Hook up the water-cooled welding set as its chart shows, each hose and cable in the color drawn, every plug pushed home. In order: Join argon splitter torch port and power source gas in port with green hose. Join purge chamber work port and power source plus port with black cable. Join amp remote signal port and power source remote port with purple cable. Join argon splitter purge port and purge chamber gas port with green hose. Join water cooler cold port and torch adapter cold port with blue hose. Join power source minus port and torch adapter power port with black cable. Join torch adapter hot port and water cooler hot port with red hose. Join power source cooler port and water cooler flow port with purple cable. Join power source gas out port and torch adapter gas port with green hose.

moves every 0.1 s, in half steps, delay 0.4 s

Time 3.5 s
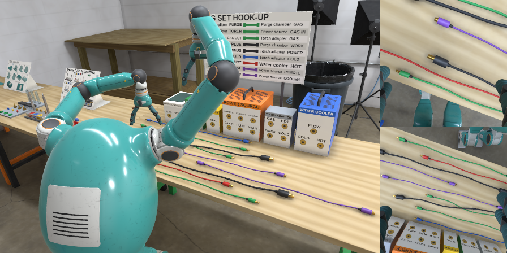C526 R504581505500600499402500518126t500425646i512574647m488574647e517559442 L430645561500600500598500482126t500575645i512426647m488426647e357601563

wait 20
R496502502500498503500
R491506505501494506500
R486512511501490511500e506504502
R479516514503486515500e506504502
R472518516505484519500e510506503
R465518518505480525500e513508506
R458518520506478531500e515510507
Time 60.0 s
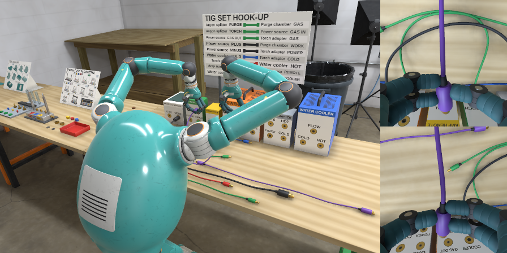C526 R536630532507599510418500558009t500485629i512510631m488512630e572585462 L494644572507599511417499556009t500515628i512489630m488488630e418580584

R523566545t500518488i500485491m500484491 L527592540501504498500
R526566541 L524586537
R526564541 L521576535
R522552533 L524548537e524528496
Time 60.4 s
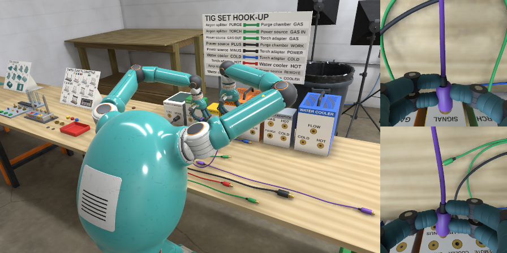C526 R535639541506599510415500553009t500485630i512510631m488512631e571587471 L501663583508599512419500559008t500515629i512490630m488488630e423591587

R517540524 L524520540
R508520512 L517502527
R502506504
hold
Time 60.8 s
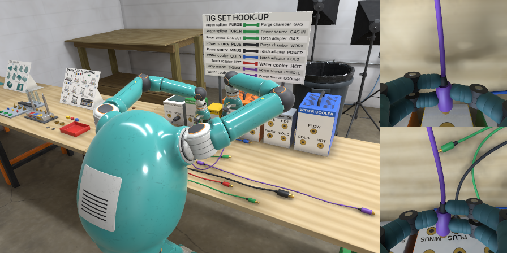C526 R541653550506599510415500553009t500485630i512510631m488513631e572594477 L506680591509599512420500560008t500515629i512490630m488488630e428603588

hold
L507496511499502502500
L514492521497504503500
R500500500 L514494524497504500500
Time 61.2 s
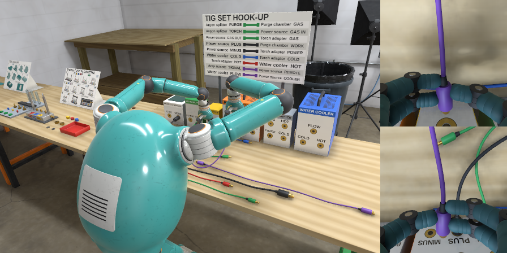C526 R542656553506599510415500553009t500485630i512510631m488513631e572597479 L509682596509599512420500560008t500515629i512490630m488488630e432605587

L512498520
L512500517500500500500
L510500516
L510500516
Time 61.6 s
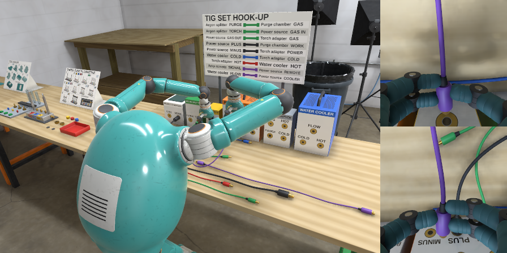C526 R542656553506599511415500553009t500485630i512510631m488513631e572597479 L511681599508599511421500562008t500515629i512490630m488488630e433606587

L510500516
L510498519
L514498521
L510498519
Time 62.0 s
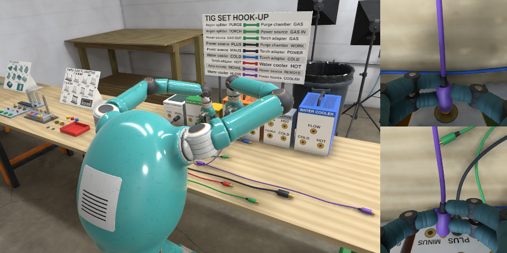C526 R542656553506599511415500553009t500485630i512510631m488513631e572597479 L513681602508599510422500562008t500515629i512490630m488488630e436608586

hold
L502498504
L497498497
L498498496
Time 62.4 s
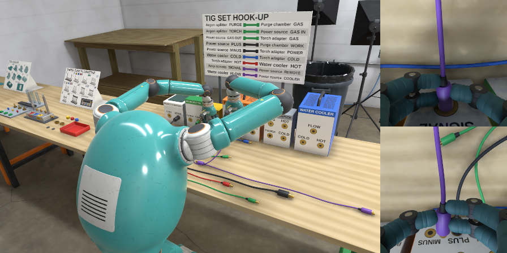C526 R542656552506599511415500553009t500485630i512510631m488513631e572597479 L514681604508599510422500562008t500515629i512490630m488489630e438609584

L498500496
hold
hold
hold
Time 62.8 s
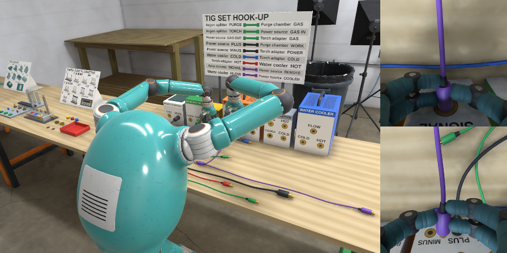C526 R543656553506599511415500553009t500485630i512510631m488513631e572597479 L514681604509599511422500562008t500515629i512490630m488488630e437609585

Lt500489493i500507495m500509494
Lt500500499i500496499m500497499
Lt500509502i500488500m500489500
Lt500511502i500486500m500488500
Lt500511502i500488501m500489500
Lt500505500i500495501m500495500
Lt500501499m500499500
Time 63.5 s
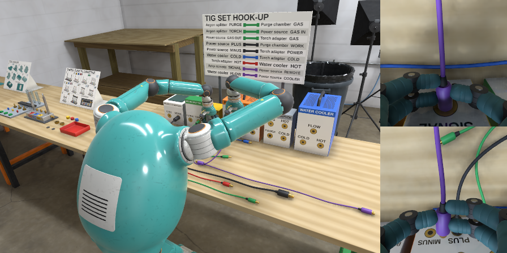C526 R542656553506599511415500553009t500485630i512510631m488513631e572597479 L514681604508599511422500562011t500515629i512488630m488487630e437609585

Lt500499499
hold
L498494499t500499500
L495474493
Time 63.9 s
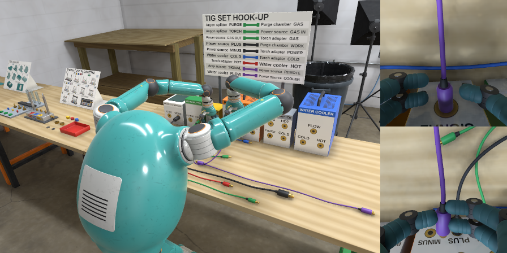C526 R542656553506599511415500553009t500485630i512510631m488513631e572597479 L514681604508599511422500562033t500526630i512476631m488476630e437609585

L489450488500498500500e485466503
L470436489500488500500e469448506
R497500503 L453432495500478500500
R484506520501500498500 L438436504500470500500
R468514543503498497500 L430444513499464502500
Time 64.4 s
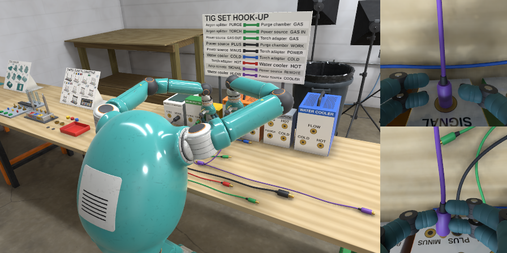C526 R542656553506599511415500553009t500485630i512510631m488513631e572597479 L513677603509599511422500562031t500525629i512476631m488476630e436608585

R451522563504496498500e470506568 L429458524499464502500
R442526574505494497500e462508575 L429470533497464500500
R448524576505494497500e458510574 L428478542497464500500
R461520574505496497500 L425484548500464500500
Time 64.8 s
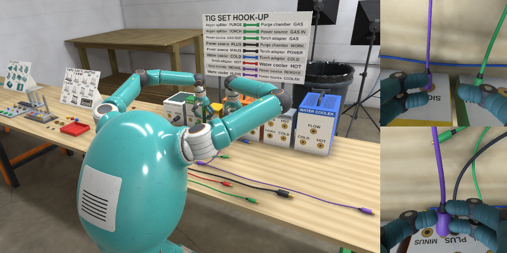C526 R540657556507599511415500552009t500485630i512510631m488513631e571597481 L503663602507599513412500547031t500525629i512476631m488476630e427597587

R488512565 L426486550500464500500
R508506550 L426490550499464502500e452490502
R513502529 L435490545499468502500
R507500508 L448490535500474500500
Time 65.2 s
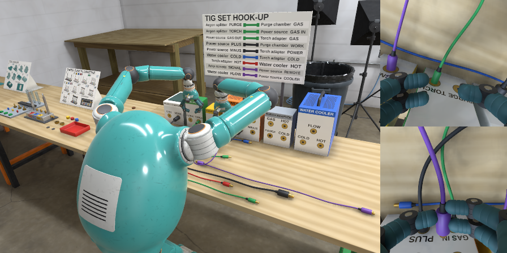C526 R529662571509599515413500549009t500485630i512510631m488513631e564599497 L487657610503599513402501521031t500525629i512476631m488476630e413592590

L469496519502486501500
R500498500 L489498507
hold
L502500501500500500500
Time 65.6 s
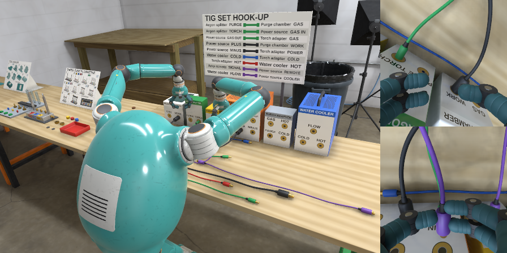C526 R530664581509598516413500549008t500485630i512509631m488513631e558601504 L472654620500599513400501496031t500525629i512476631m488476630e402590590

R502500501
R508498512
R515498523499502502500
R517498524
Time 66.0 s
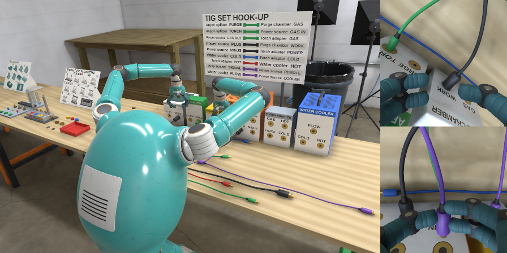C526 R530664581509598516413500549008t500485630i512509631m488513631e558602504 L469654622499599513400500492031t500525629i512476631m488476630e399590590

R514498521 L500500500
R510498519
R510500516
R510500516
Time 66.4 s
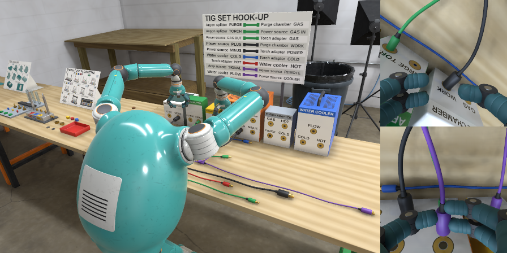C526 R532663584509598515413500549008t500485630i512509631m488513631e557602506 L469654622499599513400500492031t500525629i512476631m488476630e399590590

R510500516
R512500520
R514500524
hold
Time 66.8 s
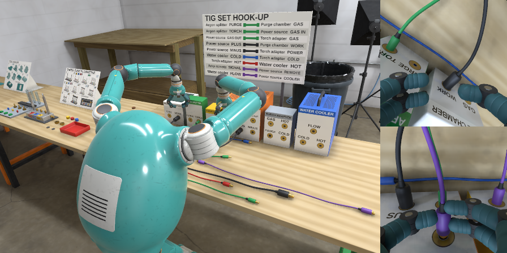C526 R535663588509598515413500549008t500485630i512509631m488513631e555603508 L469654622499599513400500492031t500525629i512476631m488476630e399590590

hold
R505500507
R500500500
R498500499
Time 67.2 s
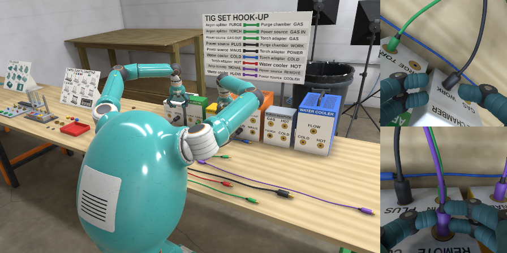C526 R536663590508599514413500549008t500485630i512509631m488512631e553604510 L469653622499599514400500492031t500525629i512476631m488476630e399590590

L500500500
hold
hold
hold
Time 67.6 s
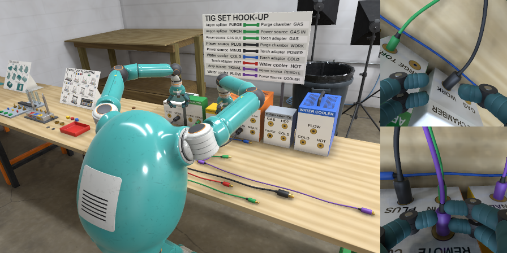C526 R536663590509598515413500549008t500485630i512509630m488513631e554604509 L469654622499599513400500492031t500525629i512476631m488476630e399590590

Rt500512492i500493495m500490494
Rt500500498i500505499m500502498
Rt500491500i500513500m500510500
Rt500489500i500515500m500512500
Rt500489501i500513501
Rt500495500i500506500m500505500
Rt500499500i500502500m500501500
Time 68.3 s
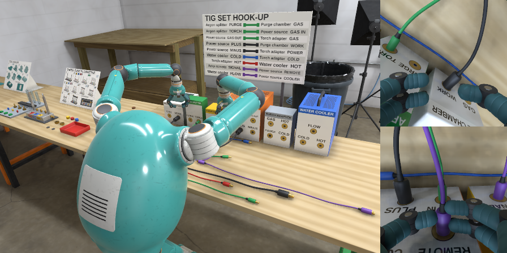C526 R536663590509598515413500549010t500485629i512511630m488513630e554604509 L469654622499599513400500492031t500525629i512476631m488476630e399590590

Rt500501500
hold
R498496499t500501500
R496476492
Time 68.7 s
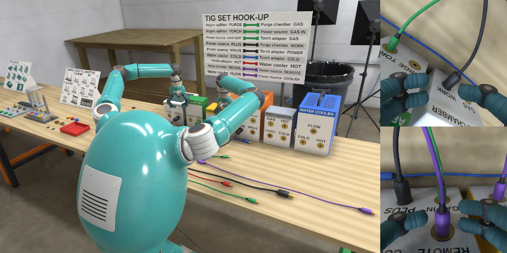C526 R536663590509598515413500549033t500474629i512524630m488524630e554604509 L469654622499599513400500492031t500525629i512476631m488476630e399590590

R493456487500502500500 L496500502500498500500
R492456481500508500500e503472490 L478496508500488500500
R494470479499516502500e502474491 L455494517500478500500
R495482481499526502500 L440492523500470500500
R495488481499534502500 L433492528500466500500
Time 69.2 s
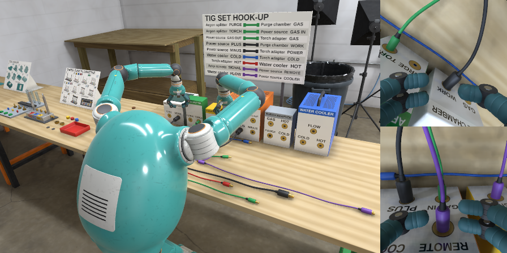C526 R535660588509598516413500550032t500475630i512524630m488524630e555603509 L469654622499599513400500492031t500525629i512476631m488476630e399590590

R496492479499536502500 L430492529500464500500
R500494477499536502500 L429490530500464500500e458494492
R502494476499536502500 L429490530500464500500e461494491
R503492474499538502500 L430490529500464500500e462500493
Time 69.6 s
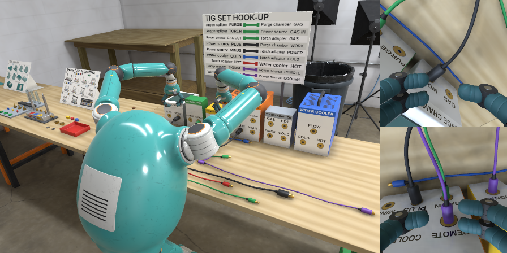C526 R534654584510598514421500562032t500475629i512524630m488524630e555598506 L459652626497599513403500475031t500525629i512476631m488476630e393590590

R506492474499536502500 L430492529499464502500e466498491
R507494475499536502500 L430492529499464502500
R508492478502536501500 L430488529500466500500
R507494482499536502500 L429490527500466500500
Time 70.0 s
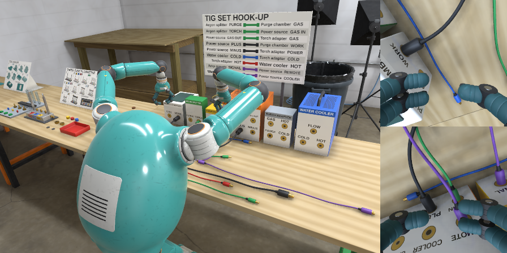C526 R534652579513599510441499581032t500475629i512524630m488524630e556596505 L444650632494599512414501450031t500525629i512476631m488476630e384589588

R507494485499536502500 L430492529500464500500
R507494485499536502500e501488493 L432492530500464500500
R508496484499536502500 L437492526500468500500
R508494484499536502500 L447492521500474500500
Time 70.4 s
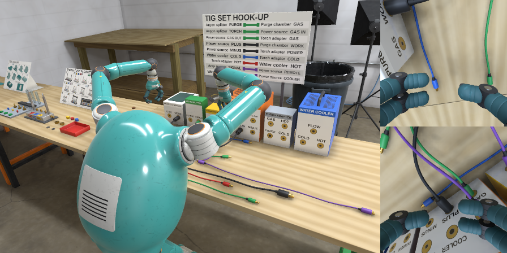C526 R536651574514599507466498594032t500475629i512524630m488524630e558594502 L428648638491599509430500429031t500525629i512476631m488476630e376589587

R508496484499536502500 L469496513500484500500
R510494485500536503500
R511494483500536503500
R512492482499538502500 L501500498
